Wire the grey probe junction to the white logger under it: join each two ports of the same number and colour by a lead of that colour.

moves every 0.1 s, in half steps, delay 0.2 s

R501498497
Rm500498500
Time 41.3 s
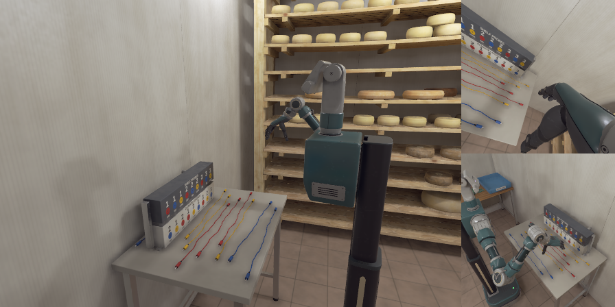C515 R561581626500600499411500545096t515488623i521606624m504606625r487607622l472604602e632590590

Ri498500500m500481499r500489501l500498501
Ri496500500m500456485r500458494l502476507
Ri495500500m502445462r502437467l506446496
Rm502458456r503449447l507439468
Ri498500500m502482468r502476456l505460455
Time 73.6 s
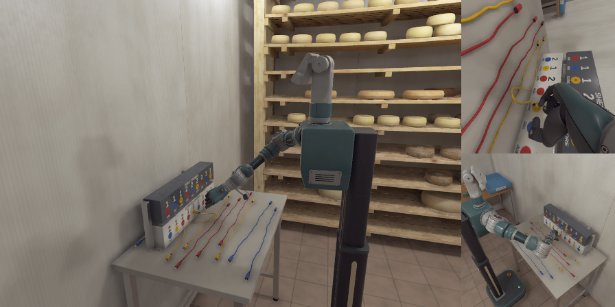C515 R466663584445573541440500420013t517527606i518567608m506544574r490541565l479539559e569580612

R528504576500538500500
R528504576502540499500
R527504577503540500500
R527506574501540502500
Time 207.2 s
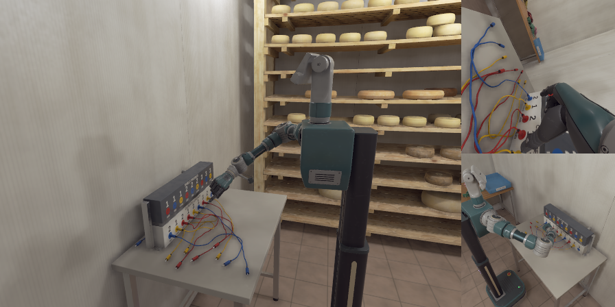C515 R474642563441580492477474406072t515488623i515605623m506543574r490540566l479539560e573568615

R496466454477494492500e499536491
R498466460476496490500e503540490
R498466464476496488500e505542489
R503466470476498488500e508544487
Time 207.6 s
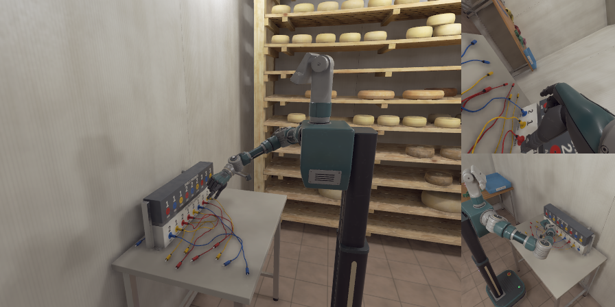C515 R473636552447581475479459411072t515488623i515605623m506543574r490540566l479539560e572575614

R505466479478500487500e512542486
R509468489478500484500e514544485
R510472497480502483500e518544484
R513476508481506481500e523544483
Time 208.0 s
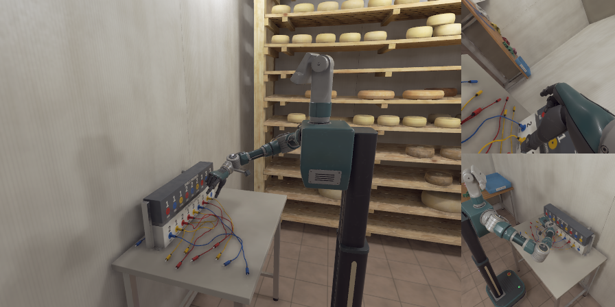C515 R473628546456580459475446420072t515488623i515605623m506543574r490540566l479539560e573583611

R515480517482508479500e527542483
R519484526483510477500e529542482
R523488535485512476500e536540481
R527492544485514476500e537538480
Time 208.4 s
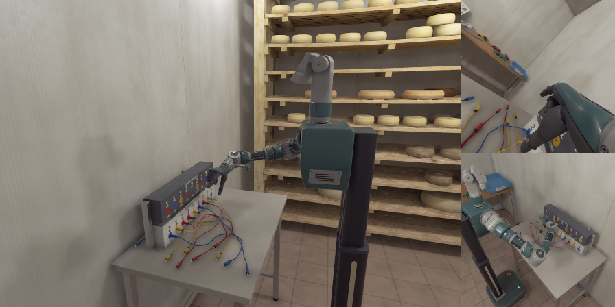C515 R476623548466580450463440430072t515488623i515605623m506543574r490540566l479539560e578592608

R532496551487518475500e542534479
R536502556489520471500e543532478
R540506562490520470500e545528480
R545508569490522470500e546524479
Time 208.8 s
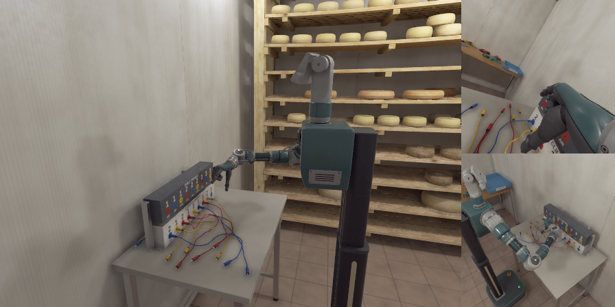C515 R483623558475580445444442441072t515488623i515605623m506543574r490540566l479539560e586600604

R550510572490526470500e549520479
R556512570490526470500e551516478
R561514570492528469500e549514479
R564514570494528468500e547510480
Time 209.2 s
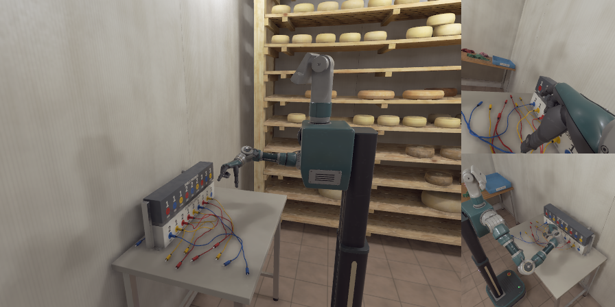C515 R493625573483580443423453458072t515488623i515605623m506543574r490540566l479539560e596605600

R568514569494528468500e546506481
R568512566493528470500e546502481
R570510563494528472500e544498483
R570508558496528474500e543496484
